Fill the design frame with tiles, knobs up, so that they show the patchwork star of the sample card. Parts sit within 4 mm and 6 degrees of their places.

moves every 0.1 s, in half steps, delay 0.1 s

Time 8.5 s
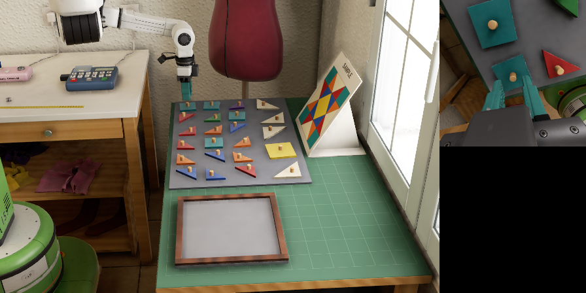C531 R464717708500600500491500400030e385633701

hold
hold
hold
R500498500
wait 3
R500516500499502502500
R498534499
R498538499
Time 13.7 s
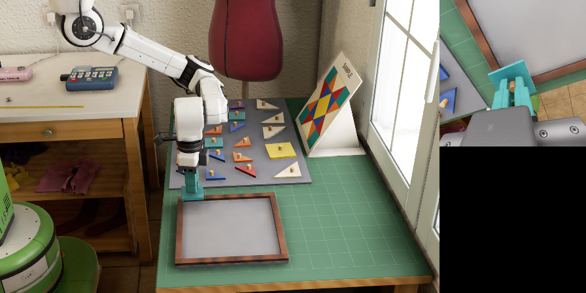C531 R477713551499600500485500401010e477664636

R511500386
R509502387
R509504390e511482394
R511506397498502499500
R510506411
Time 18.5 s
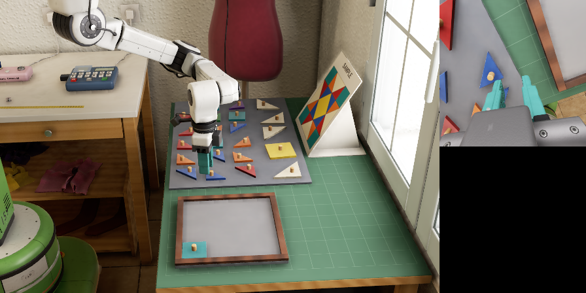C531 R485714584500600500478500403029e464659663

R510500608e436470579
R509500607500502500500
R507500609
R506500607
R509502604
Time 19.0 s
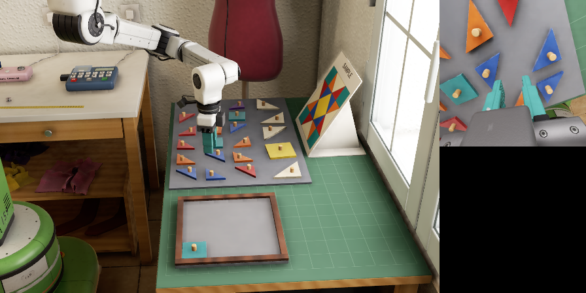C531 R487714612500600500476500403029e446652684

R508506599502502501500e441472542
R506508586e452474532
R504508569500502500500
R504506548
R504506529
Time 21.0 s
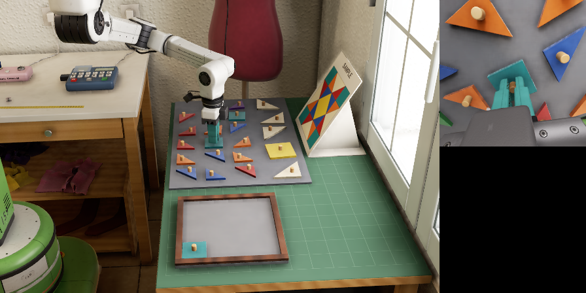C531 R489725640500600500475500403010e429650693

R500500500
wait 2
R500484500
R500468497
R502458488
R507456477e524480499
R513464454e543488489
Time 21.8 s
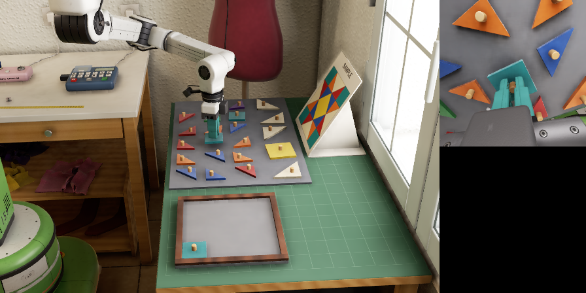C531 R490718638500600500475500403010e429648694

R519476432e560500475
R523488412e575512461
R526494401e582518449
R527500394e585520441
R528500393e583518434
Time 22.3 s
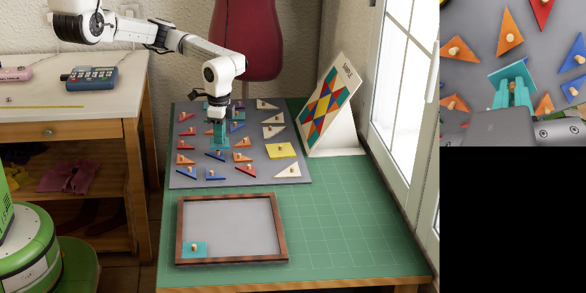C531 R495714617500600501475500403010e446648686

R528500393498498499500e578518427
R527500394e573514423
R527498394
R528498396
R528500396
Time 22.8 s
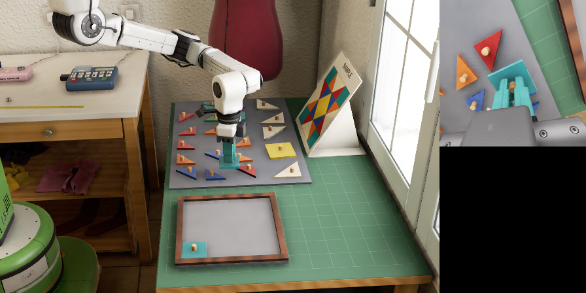C531 R503714589500600500476500403010e466652667

R527500394e558500407
R528500393e555496405
R530498394e547494401
R528498396e540494400
R527498394e534490398
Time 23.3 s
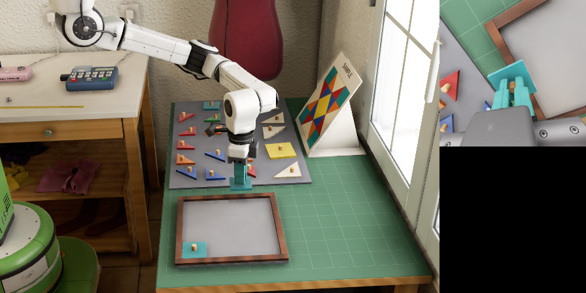C531 R510714561500600500476500403010e481653642

R527500394e528490396
R528498396e522486393
R528500396e515486390
R528502396e509482387
R529504398498498499500
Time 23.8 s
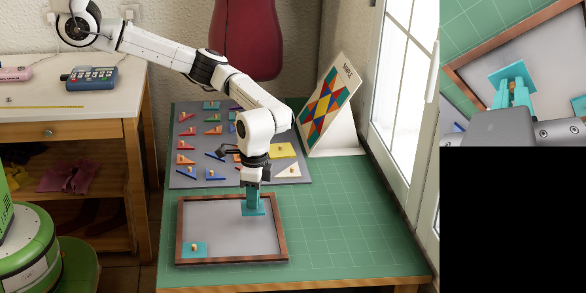C531 R517714533499600500476500403010e488649613

R528506403
R523506417
R520508433
R515508455
R509506474
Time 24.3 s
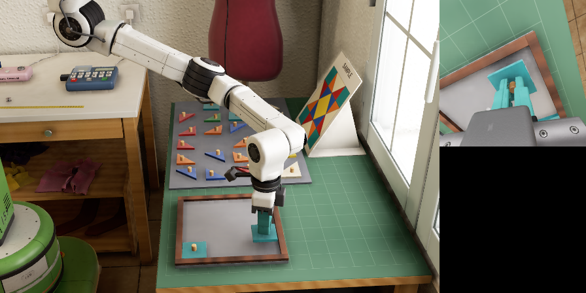C531 R523716512499600500477500403010e486645586

R506502490
hold
hold
hold
R501512498
R501524498
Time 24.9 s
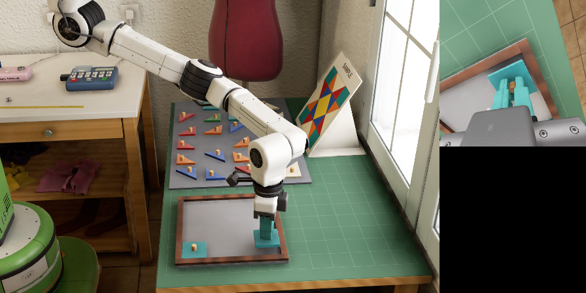C531 R524717509500600500477500403010e484645581

R500528500
R500522500
R501516498
R503510497
R503506497
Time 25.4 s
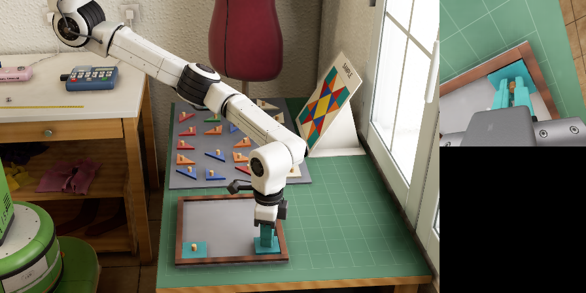C531 R524723509500600500477500403010e482647578

R501502498502500501510
hold
R500500500
hold
R500500500
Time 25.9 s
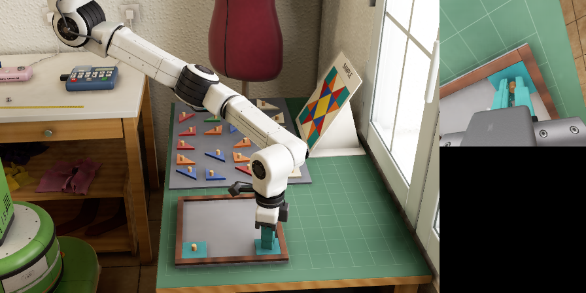C531 R525724509499600500477500403015e482647576

hold
hold
hold
R500484500
R500468503500500497500
R499456510
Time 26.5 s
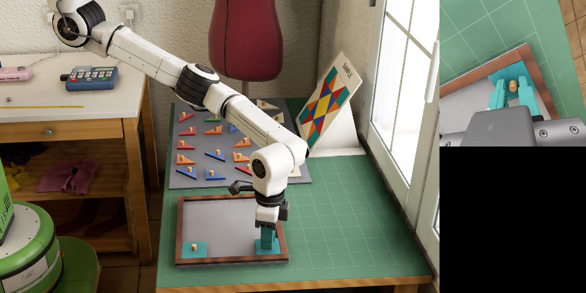C531 R525722508500600500476500403020e482646577

R498456524500500500509e521488544
R495470549e524494565
R494486571
R492496590500502500500
R491498600
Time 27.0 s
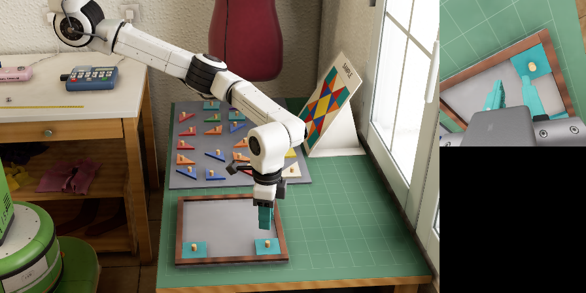C531 R524714520501600500476500403029e487645591

R490500607e504516613
R490500607500502503500e497512608
R491500610e489512606
R489500609e483512604
R490500607e478508600
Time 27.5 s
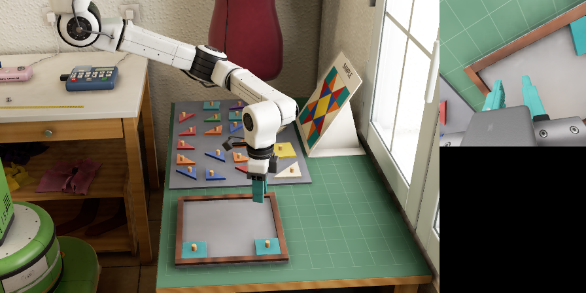C531 R521714548500600500475500403029e487650621

R492502609e472506597
R492500609500502500500
R490500607
R490498607
R492500609e457496584
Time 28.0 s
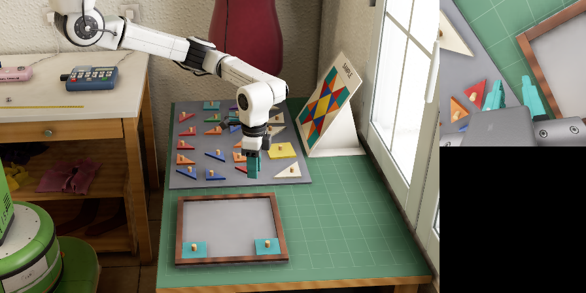C531 R519714577501600499474500403029e479652647

R492500609502502501500e455490580
R490498607e451490576
R490498607e446492572
R490500607e445492568
R490500607e441492563
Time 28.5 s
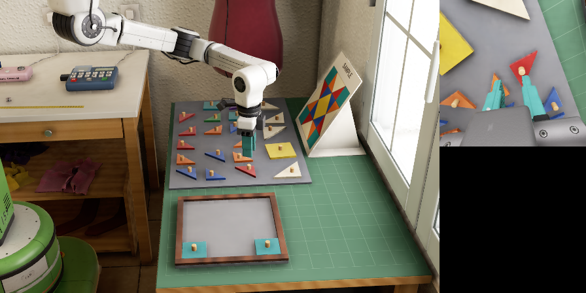C531 R516714605500600500473500404029e466650668

R492500609500502500500e441490557
R492500609e442488553
R490500607e443488549
R490498607e444488544
R490498607502502501500e445486540
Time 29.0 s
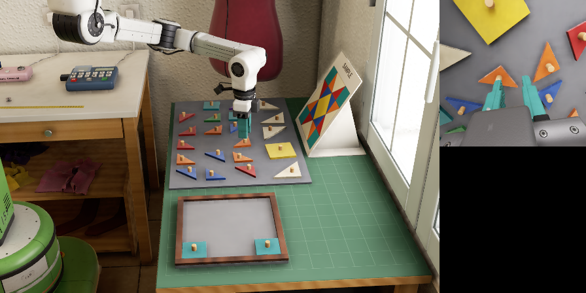C531 R514714634500600500472500404029e450648683

R492500609e446486536
R490500607e450486531
R490500607500500500500e454488526
R490500607e457488523
R492504606500502500500
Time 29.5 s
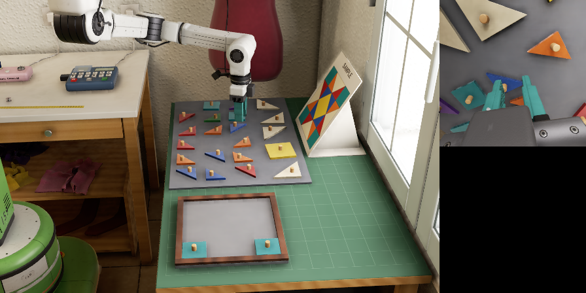C531 R512714662500600500471500404029e437645692

R492506599
R494506584
R494506569
R494508547
R497506529
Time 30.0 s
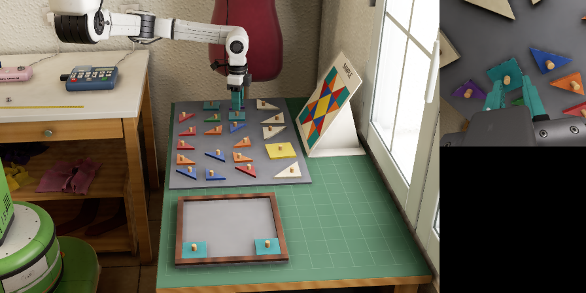C531 R510716685500600500470500405029e429644695

R500502513
R499500504
hold
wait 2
R500516497501502498500e501504498
R501534496e504510495
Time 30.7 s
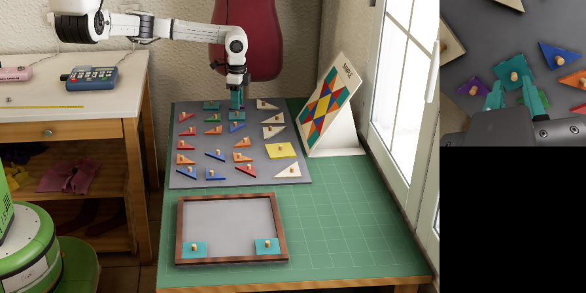C531 R509717687500600500470500405029e429644696

R501538496
R498528499500500500471
R498518499
R500508500
R500502500
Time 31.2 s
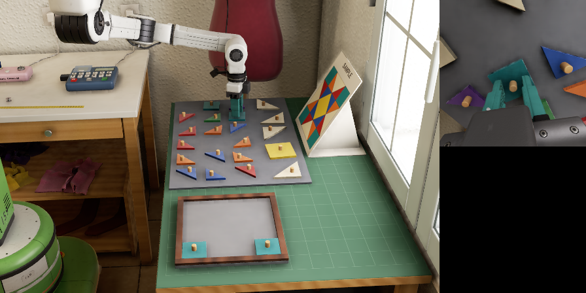C531 R509724687500600500469500405029e429647694

hold
hold
hold
hold
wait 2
R500484500
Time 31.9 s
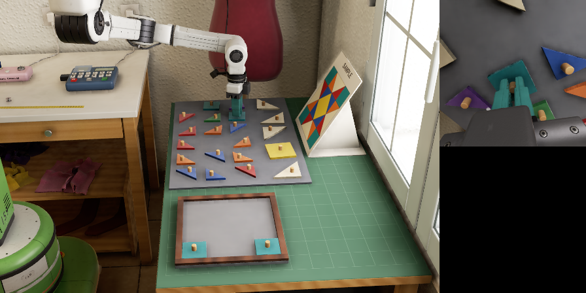C531 R509725687500600500469500405010e429647694

R500468497
R502456488499498502500
R502456476
R503464453
R506474431e518490497
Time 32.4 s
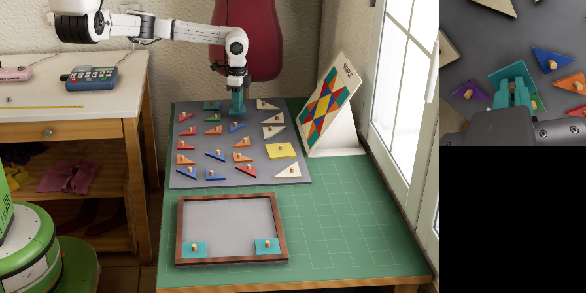C531 R510716683500600500470500405010e429644695

R508488410500498500500e528496492
R510496398
R511500391500498500500
R509500390
R509498390e549508473
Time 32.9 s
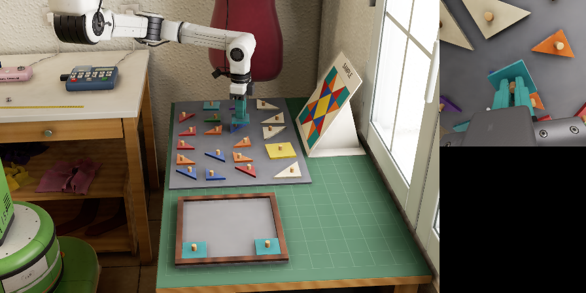C531 R512714658500600500471500404010e436644693

R510498393e553508469
R510500393500498500500e555512463
R508500391e556514459
R509498390e560510454
R511498391498498499500e561508450
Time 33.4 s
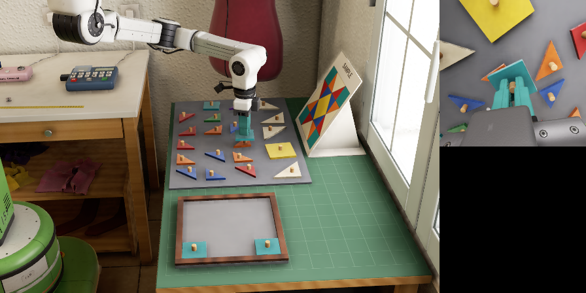C531 R515714629500600500473500404010e450647684

R510500393
R510500393
R508500391500498500500
R511498391
R510500393e556504424
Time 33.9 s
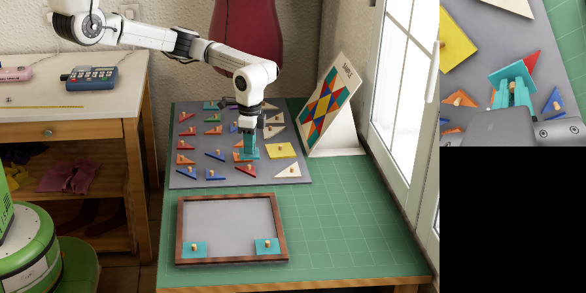C531 R517714601500600500474500403010e466650668

R510500393e553500422
R508500391498498499500e549500418
R508502391e544502414
R510504396500498500500e540500413
R510506401500498500500e534500413
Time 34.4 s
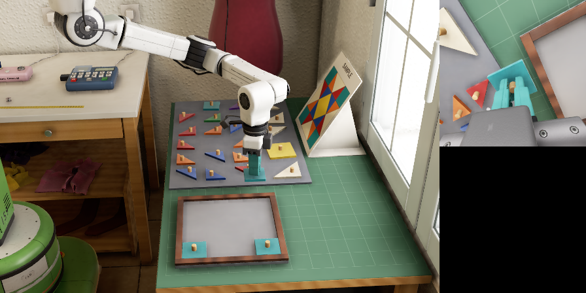C531 R520714572500600500475500403010e479651647

R507508414
R506508431
R503508453
R503506471498498499500
R502502486
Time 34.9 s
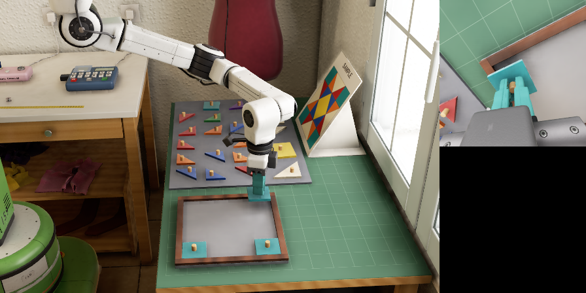C531 R522716554500600500476500403010e485651629

hold
hold
hold
R499514502
R502526501502502501500
R500530500
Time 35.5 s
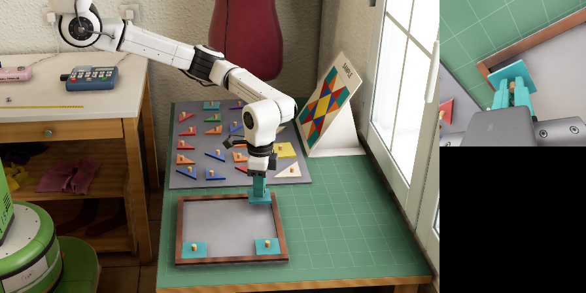C531 R522718553500600500477500403010e485652627

R500522500
R500516503
R503510503
hold
R502502501500500500510
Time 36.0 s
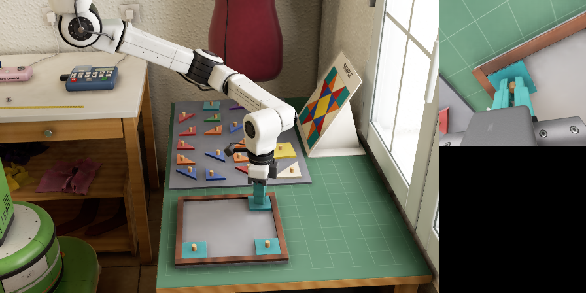C531 R522723554500600500476500403010e484655626

hold
hold
hold
hold
hold
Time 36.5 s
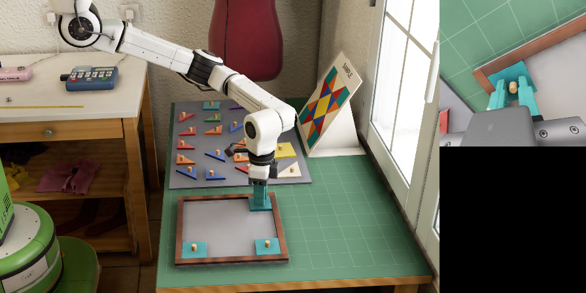C531 R522724554500600500476500403020e484655626

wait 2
R500484500
R499468502498500499500e507482511
R497456510
R495456525500500500509
R490470546
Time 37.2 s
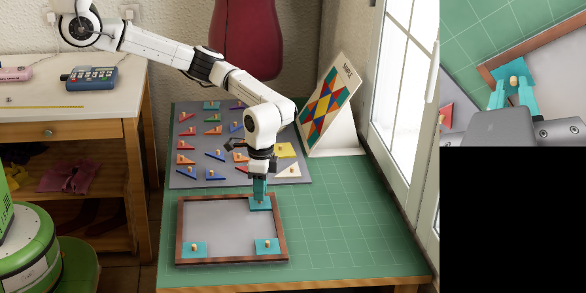C531 R522718554500600500476500403020e485652628

R484486568500502500500
R479496590e470502585
R476498603e462500594
R475498607e455502593
R475500607502502501500e449502591
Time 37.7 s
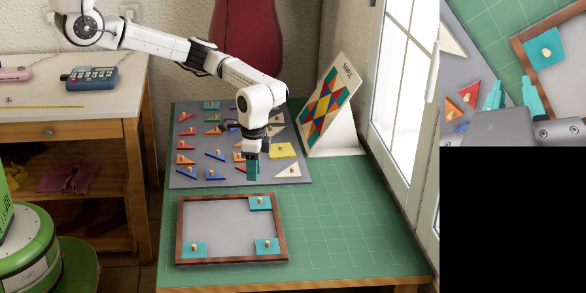C531 R518714574501600500475500403029e479651647

R475500607e445498587
R475500607e442496584
R475500607499502502500e437494580
R475500607
R475498607502502501500
